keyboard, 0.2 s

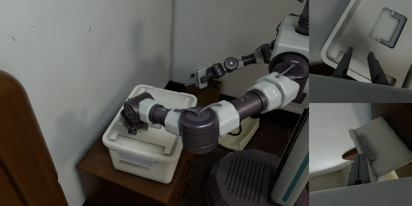R 153 891 1203, -89 8 -46, 18 97 -17, 0. L -88 825 812, -7 83 56, 99 13 -6, 42. Camera 1072, 0 65 76, 100 0 0

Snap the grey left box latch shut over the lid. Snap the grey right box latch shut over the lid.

R> a2 s5 i2 q3 j2 L> d2 s28 i7 q3 j1 x13
